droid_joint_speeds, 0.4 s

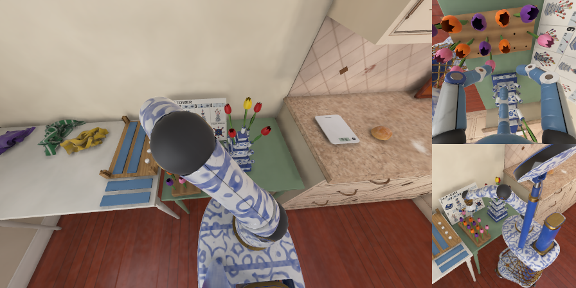R joints -73 32 -39 100 11 54 64, 430 284 285, 12 -13 -98, 83 -53 17, 50, tips 0 -33 147, 29 17 147, -29 16 147. Torso joints 593. Base. Camera 12 146 866, 57 -4 -82, -7 -100 0

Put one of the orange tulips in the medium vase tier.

[0.09, 0.36, 0.11, -0.28, 0.19, 0.03, 0.22, 0.65, 0.000, 0.000, 0.000, 0.000, 0.000, 0.000, 0.000, 0.000, 0.000, 0.000, 0.000, 0.000, 0.000]
